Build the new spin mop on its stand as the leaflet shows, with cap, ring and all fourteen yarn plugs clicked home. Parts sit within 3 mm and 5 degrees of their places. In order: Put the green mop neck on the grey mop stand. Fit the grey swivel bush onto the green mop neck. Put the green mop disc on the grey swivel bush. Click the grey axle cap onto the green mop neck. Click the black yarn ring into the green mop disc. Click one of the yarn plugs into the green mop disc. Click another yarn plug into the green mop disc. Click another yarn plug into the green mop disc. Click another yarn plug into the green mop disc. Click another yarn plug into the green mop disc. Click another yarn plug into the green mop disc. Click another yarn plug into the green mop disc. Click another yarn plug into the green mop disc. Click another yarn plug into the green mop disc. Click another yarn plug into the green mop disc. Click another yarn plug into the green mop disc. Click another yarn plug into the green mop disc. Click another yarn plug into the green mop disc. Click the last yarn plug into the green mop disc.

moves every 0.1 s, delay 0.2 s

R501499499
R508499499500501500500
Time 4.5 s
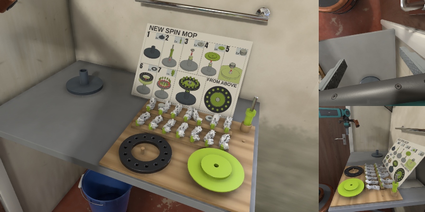C534 R378569400500600500404500528110

R519500500500503500500
R534501502500505500500
R548502503500507500500
R560503504500509500500
R569503505500510500494
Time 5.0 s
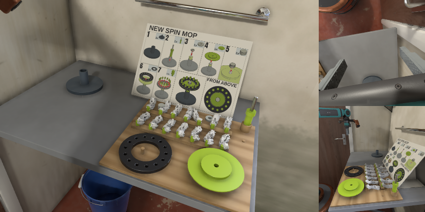C534 R382569400500600500405500530110

R576503505501511500500
R579504506501512500489
R581505506501512499500
R582505506500512499496
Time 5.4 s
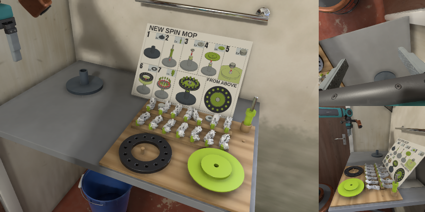C534 R401570402499600500408500540104

R582505506500512499500
R582504506500512499495
R582504506500512499500
R582504506500512499495
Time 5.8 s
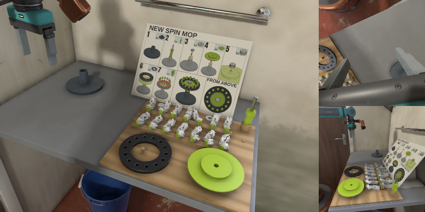C534 R425572404499600500414499551095

R582504506500512499500
R582505506500512499495
R582505506500512499500
R582505507500512499496
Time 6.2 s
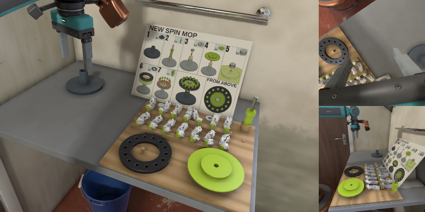C534 R449574406499600500421499561085

R582504507500512498500
R582504507500512498495
R582505507500512499500
R582505507500512499495
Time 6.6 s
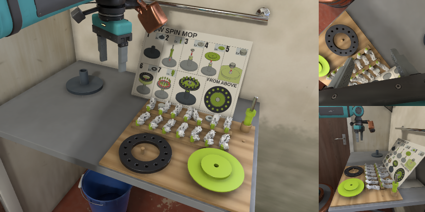C534 R474575408499600500429499571076

R582505507500512499500
R582505506500512499496
R582505506500512499500
R581505506500512499495
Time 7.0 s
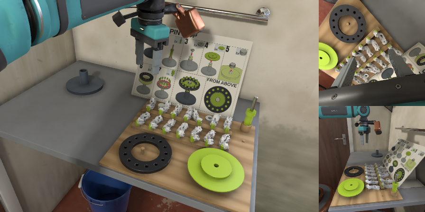C534 R498577410499600500439499579066

R581505507500512499500
R581504507500512499495
R581505507500512499500
R581505507500512499495
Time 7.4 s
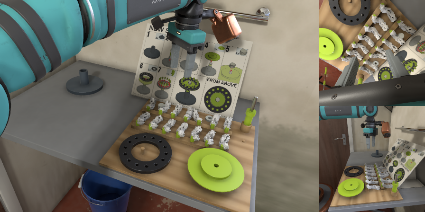C534 R523579412499600500449499586057

R581505507500512499500
R580505507500512499496
R580505507500512499500
R580505507500512499495
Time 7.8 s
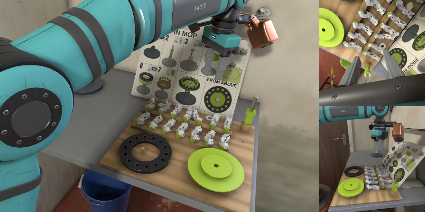C534 R547580414499600500460499592047

R575512506500511499500
R567522505500510500492
R550529504500508500500
R531530502
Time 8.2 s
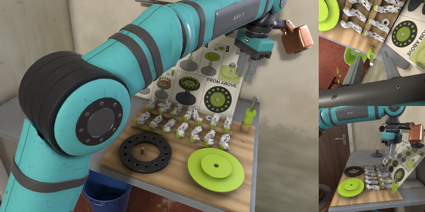C534 R571582416500600500472500596038

R514523501
R504514500
hold
R500501499500500499500
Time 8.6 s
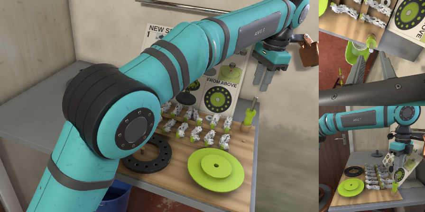C534 R584591417499600500479500598030

hold
hold
hold
hold
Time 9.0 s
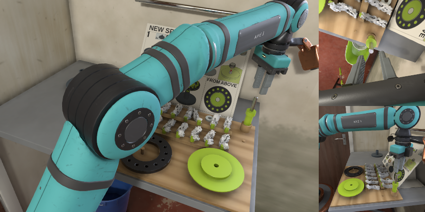C534 R585593417500600500479500598030

R498498499
R497497499
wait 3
R499498499
hold
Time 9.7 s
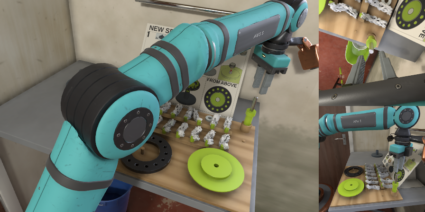C534 R585593417500600500479500598030

hold
R498505499
R498512499
R498524498
R498533498
R499536498
R498534499
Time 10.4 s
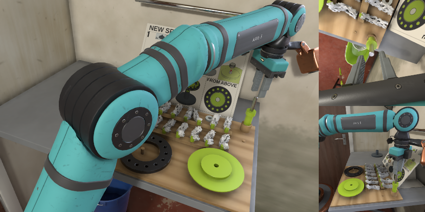C534 R584597417500600500479500598030

R499529499
R498522499
R499514499
hold
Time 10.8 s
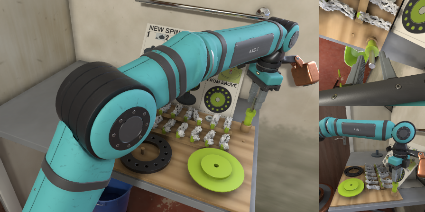C534 R584608416500600500479500598030

R499502499
hold
R499499499500500500470
hold
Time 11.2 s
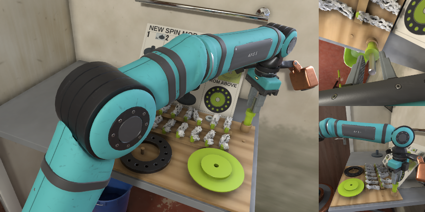C534 R584611416500600500479500598030

hold
hold
R498497500
R498489500
R498478500
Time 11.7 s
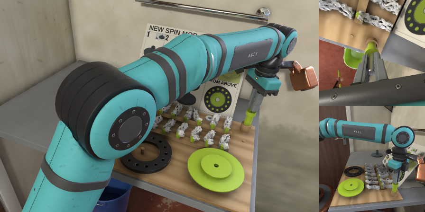C534 R584611416500600500479500598011

R499459499500502500500
R497445500500504500500
R484440505500507500500
R467445512500509500500
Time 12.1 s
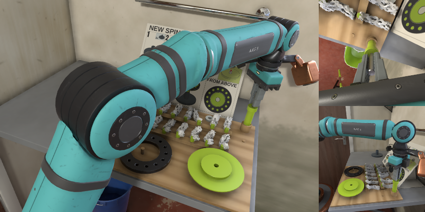C534 R584604416500600500479500598011

R448460519500511500500
R435475524500511500500
R428486527500511500500
R425492528500511500500
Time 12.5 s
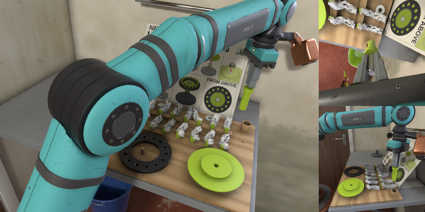C534 R575589420500600500489500599011

R424495529500511500500
R423496529500510500500
R423496529500510500500
R423496529500510501500
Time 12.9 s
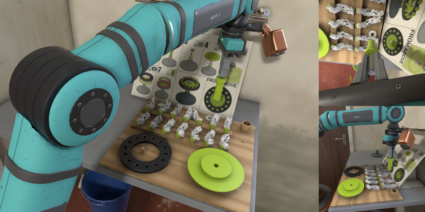C534 R553587429500600500500500600011

R423496529500510501500
R423495529501510501500
R423495529501510500500
R423496529500511500500
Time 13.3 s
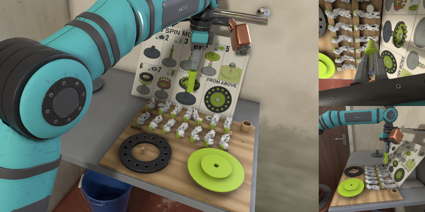C534 R531586438500600500511500599011

R423496529500511500500
R423496529500511501500
R424496529500510501500
R424496529500510501500
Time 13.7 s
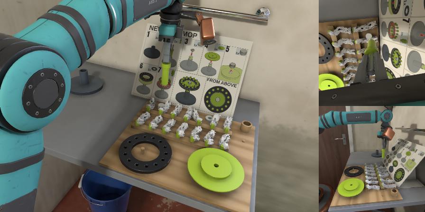C534 R508585448501600500522500597011

R424496529500510500500
R424496529501510500500
R423496528501510500500
R424497528501510501500
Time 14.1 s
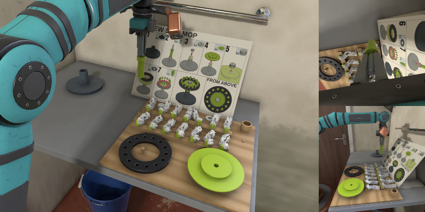C534 R485585457500600500533500595011

R424499528500510501500
R424500529500511501500
R424502529500511501500
R425503529500511501500
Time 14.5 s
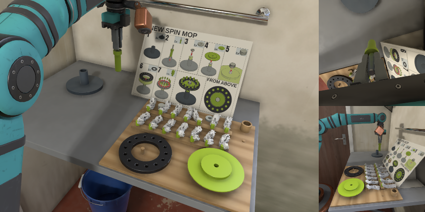C534 R463584466501600500543500590011

R427503528500510501500
R432504526500509501500
R444503521500507501500
R458503515500505501500
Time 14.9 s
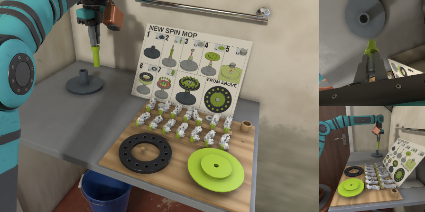C534 R440585475500600500553500585011

R475501509
R488500504500502500500
R495499501
hold
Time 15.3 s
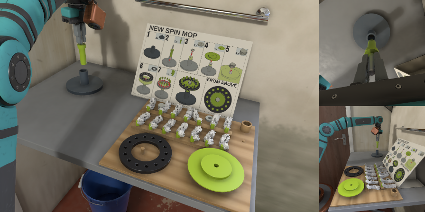C534 R427587480500600500557500582011

hold
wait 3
R502498498
R503498498
hold
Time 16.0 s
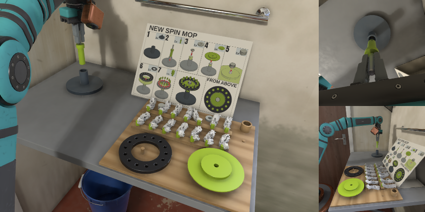C534 R426587481500600500558500582011

hold
hold
R501505499
R500511500
